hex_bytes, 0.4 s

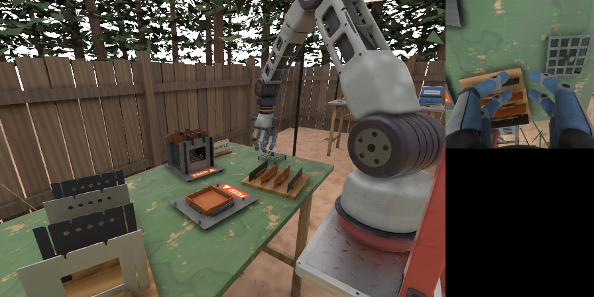R 177 309 926, 0 100 0, 71 0 70, 33, tips 18 -26 146, 18 23 147, -18 23 147, -18 -22 147. Camera 414, -1 32 95, 100 2 0

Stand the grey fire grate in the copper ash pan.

886C699088007F27CECD080082F8018007F27FE8007F27FE8008007FE
